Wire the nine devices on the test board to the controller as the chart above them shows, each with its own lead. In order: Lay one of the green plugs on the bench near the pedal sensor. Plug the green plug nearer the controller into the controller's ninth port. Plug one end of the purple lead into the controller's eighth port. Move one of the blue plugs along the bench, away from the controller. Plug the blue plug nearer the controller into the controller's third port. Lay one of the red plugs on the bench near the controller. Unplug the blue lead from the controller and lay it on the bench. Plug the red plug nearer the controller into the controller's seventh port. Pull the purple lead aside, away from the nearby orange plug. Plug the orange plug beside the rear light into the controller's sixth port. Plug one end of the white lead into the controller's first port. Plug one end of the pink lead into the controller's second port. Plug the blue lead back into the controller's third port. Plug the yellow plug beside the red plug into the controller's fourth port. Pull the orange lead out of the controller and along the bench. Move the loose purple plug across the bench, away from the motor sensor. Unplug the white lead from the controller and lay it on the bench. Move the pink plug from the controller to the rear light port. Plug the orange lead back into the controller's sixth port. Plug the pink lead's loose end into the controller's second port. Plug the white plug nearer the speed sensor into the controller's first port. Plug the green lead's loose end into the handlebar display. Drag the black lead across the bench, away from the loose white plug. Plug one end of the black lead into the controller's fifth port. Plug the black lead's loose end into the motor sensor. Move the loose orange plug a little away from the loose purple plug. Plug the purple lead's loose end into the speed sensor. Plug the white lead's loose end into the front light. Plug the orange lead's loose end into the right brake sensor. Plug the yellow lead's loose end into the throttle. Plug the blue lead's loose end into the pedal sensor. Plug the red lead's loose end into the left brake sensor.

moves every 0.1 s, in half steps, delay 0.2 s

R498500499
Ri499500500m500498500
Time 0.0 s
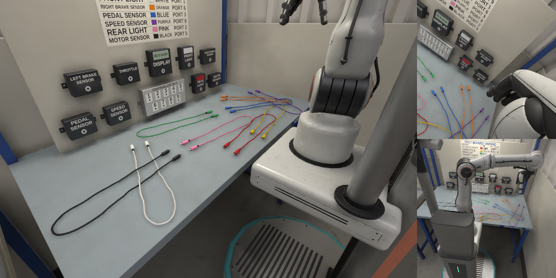C531 R597506492500600501424499565136t521485675i530648677m506649678r482650673l460647646e584455381

Ri497500500m500473498r500485502l500497502
Ri494500500m501437479r501441491l502469509
Ri493500499m502425446r502417458l509424494
Rm503448440r503433425l510416454
Rm502480460r502472437l506450436
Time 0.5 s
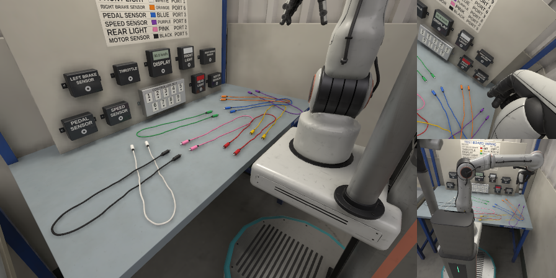C531 R597507492500600500424499565125t521485675i526648677m506613673r482623674l461636651e584455381

Rl501488453
Rm500499492r501500493l500502480
Ri500501500m500500494r500500497l501501494
R496496499497504500500t500506501i500496500l501501496
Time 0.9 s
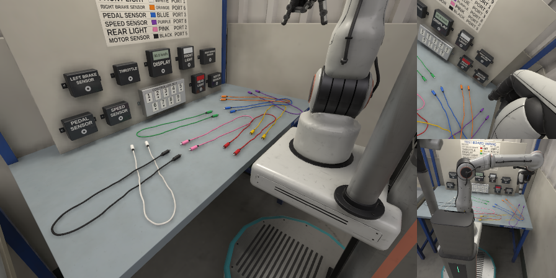C531 R597506492500600501424499565097t521484675i522643678m509562612r485557597l469554592e584455380

R490494497493510502500t500511501i500490500
R481500498481522506500t500514501i500488500
R472514497468534509500t500513500i500489500
R467526498462542511500t500512500i500488500
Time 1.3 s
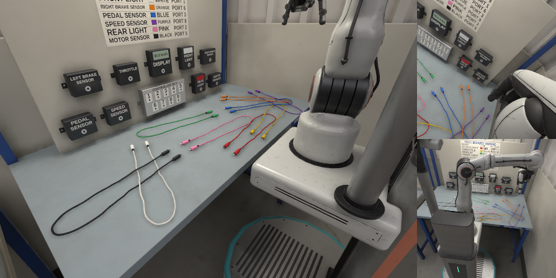C531 R596506492499600498426500567087t522491676i522637678m509562606r486557594l470556585e584455380

R465532497460544510500t500512500i500489500
R464534495460544507500t500512500i500489500
R464536495459546505500t500511500i500488494
R462536494462546501500t500509498i500488488
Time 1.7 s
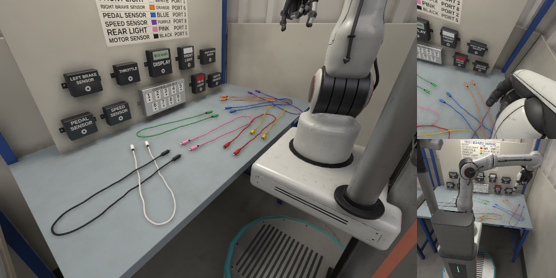C531 R588512490485594469452520585060t522510677i522620678m509562606r486557593l470556584e586456386

R459538495463546500500t500509492i501489480
R459538495464546498500t501510484i502490485
R459540492464546495500t500506488i502490492
R457544491464546491500t500504491i501492499
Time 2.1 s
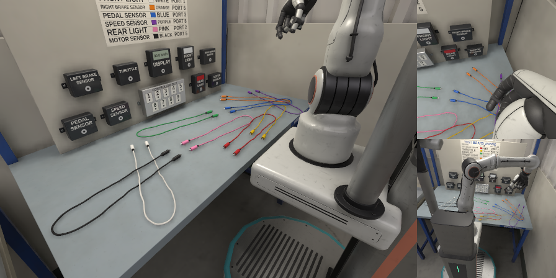C531 R579519488471583452479543588039t522522674i522604664m509562606r486557593l470556584e586456389

R454544491467548488500t501507492i500496500
R452544491468548486500t502512494i500498500
R450548490469548482500t501505499
R450548490471548479500t499501502i501493498m500500498r500501499l500500499
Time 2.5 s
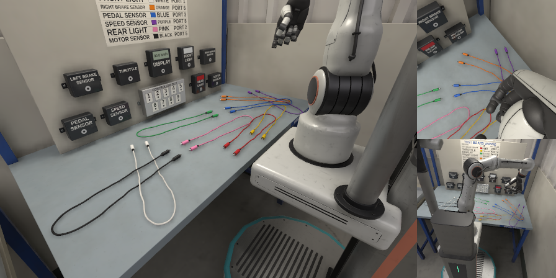C531 R569527486456570444512566574025t523531658i524594657m509562606r486557593l470556584e585457393

R447548491473548475500t500496499i500499500m500500499r500500501l501500500
R444550488476548472500t501502498r500500501
R444552488481546468500t501506497i500498499r501500500
R442552487485546466500t501505499i500501500m500500501r500501500
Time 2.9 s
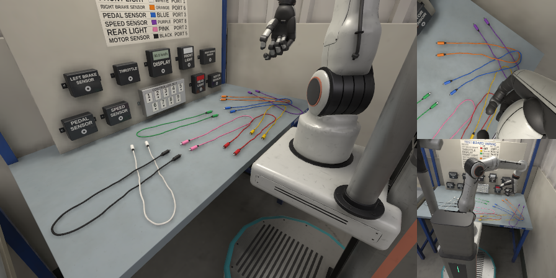C531 R557538484445565448546576546018t523536657i525590656m509561604r486557593l470556584e582457396

R441552489489544464500i500501500r499500500
R441552489494542461500r499500500
R440554490498542459500
R441554489503542460500
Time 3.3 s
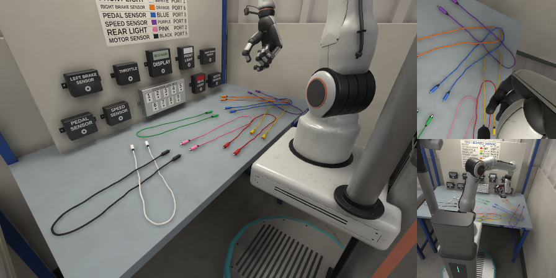C531 R545550482446573459575564516014t524541654i525592656m509561605r486557594l470556584e577459400

R440556487508540459500
R441554489514536461500
R440556487520536460500
R442556487524534461500
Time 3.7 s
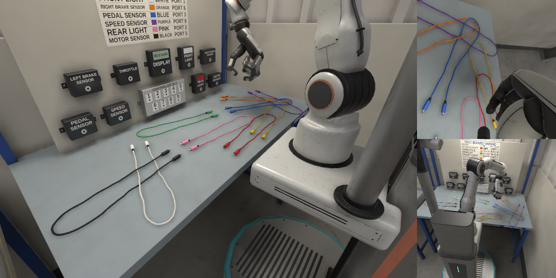C531 R533563481461589475592538489014t525541654i525592656m509561605r485557594l470556585e568461406

R444554488527532463500
R444556488533532465500
R444560488538532466500
R448560489543528469500
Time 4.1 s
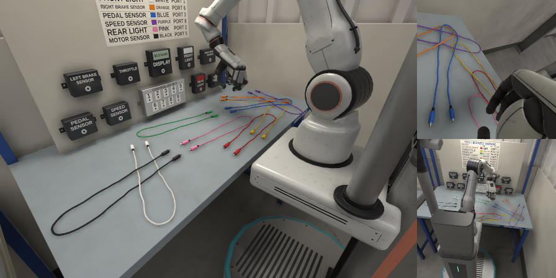C531 R521576480487599499594512469015t525541654i525592656m509561605r485557594l470556585e554467411

R451562489546526472500
R454568488542522477500
R462572491533516482500
R476566495521510488500
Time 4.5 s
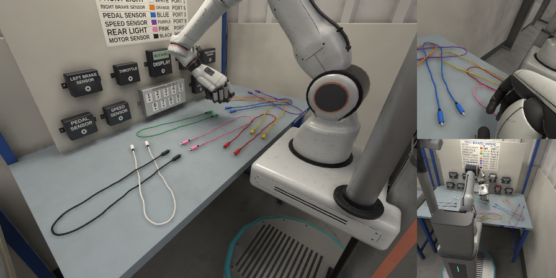C531 R509592479519592533585501448015t525541654i525592656m509561605r485557594l470556585e532482416

R491550498506502495500
R502528501
R504510501
hold
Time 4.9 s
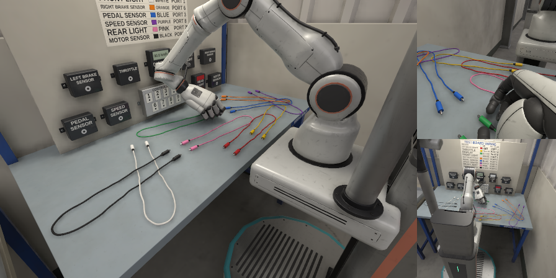C531 R505605479530585543582500443015t525541654i525592656m509561605r485557594l470556585e523492418

R502498501499500502500
hold
hold
R504500498
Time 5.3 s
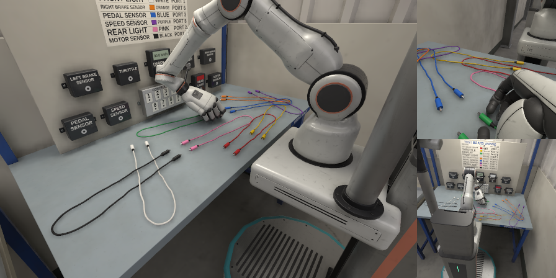C531 R505605479529586543582500443015t525541654i525592656m509561605r485557594l470556585e524492418

R506500495500502500500
R510502493500504500500
R510502493500504500500
R508506496
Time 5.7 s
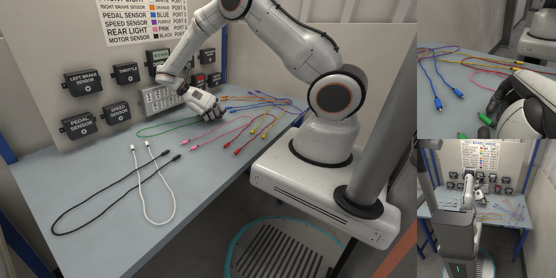C531 R505606478530586542582500442015t525541654i525592656m509561605r485557594l470556585e524492418

R505508496
R504510498
R503510500
R503510500
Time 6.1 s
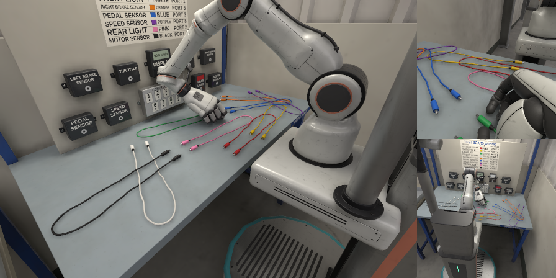C531 R507607477531586542581500441015t525541654i525592656m509561605r485557594l470556585e524492418

R503498500t499500501
hold
hold
hold
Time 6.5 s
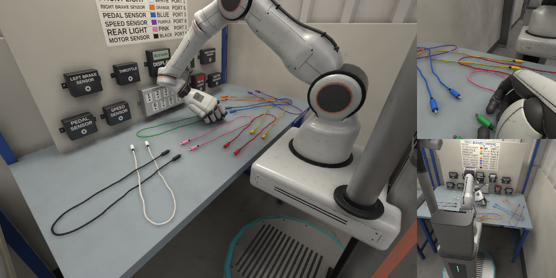C531 R507608477530586542581500441014t525541654i525592656m509561605r485557594l470556585e524492418

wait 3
R503502500
Rt499499500
hold
hold
R503504500
R503506500t499502501i500498501
Rt499505501i500496501
Rt500505501i500496501
Ri500495500
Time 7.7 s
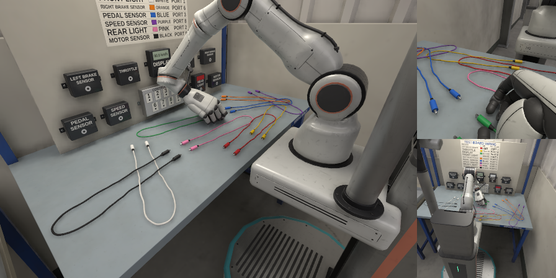C531 R507608477530586542581500441014t525541654i525592656m509561605r485557594l470556585e524492418

Rt499502500i500495500
Rt499502500
Rt499503500i501496500
Ri501496501
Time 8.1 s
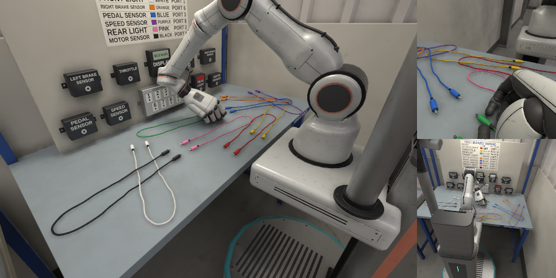C531 R507608477530586542581500441007t526545654i525586656m509561605r485557594l470556585e524492418

Rt498503501i500496501
Rt498504501i500496501
Rt499499500i499500500
Rt499506497i501494496m500500498r500500498l500500498
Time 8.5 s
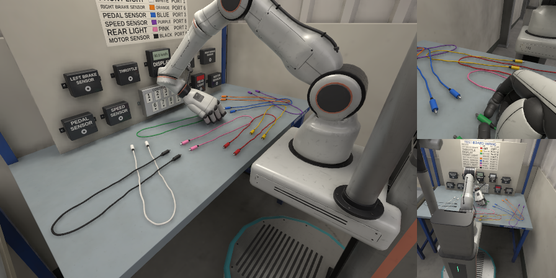C531 R507608477530586542581500441002t526548654i526581657m509561605r485557594l470556585e524492418

Rt500513493i502487492m500500495r500500496l500500496
Rt501518491i503483490r500500496l501500496
Rt501516493m500500495r500500496l501501496
Rt501517493i501483491m500500496r500501496l501501496
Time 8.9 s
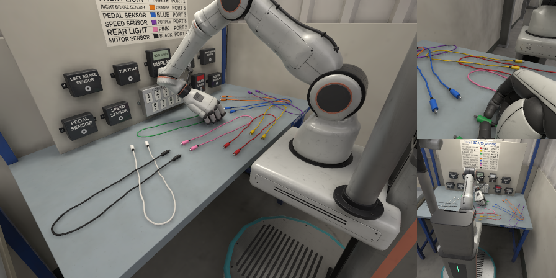C531 R507608477530586542581500441000t526551652i526578655m509561603r485557592l470556582e524492418

Rt502518492m500500496r500501496
Rm500500496r500501496l500501497
Rm500500496r500501496l500501497
R501502498498500499500t503517492i500483489m500500496r500501496l500501497
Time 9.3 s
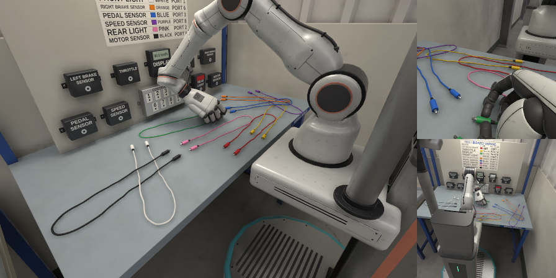C531 R507608477530586542581501441000t525551653i531578656m509562597r486557586l470557578e524492418

R501496498m500501496r500501497l500501497
R503486500
R503468500t504516493i503485491m500502498r500502498l500501498
R503454500t503511495i502489494m500502498
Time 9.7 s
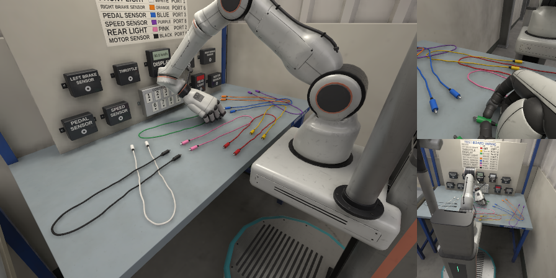C531 R507607477531586541581500441000t524551653i526578656m509562591r486558581l469559573e524492418

R501452498t502507497i499492496m500502498r499502498l500501499
R501460498t503510495i498490494r499502499
R502478501t503512495i501489494
R503492500t503514494i502487493m500499500
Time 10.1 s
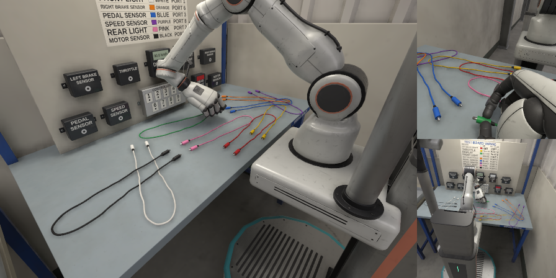C531 R507598477530586541581500441000t525551654i526578656m509565588r486561579l468560572e527487416

Rt503513494i502488493
Rt503508496i502492495r500501499
Rt502506497i501494496r500500499
hold
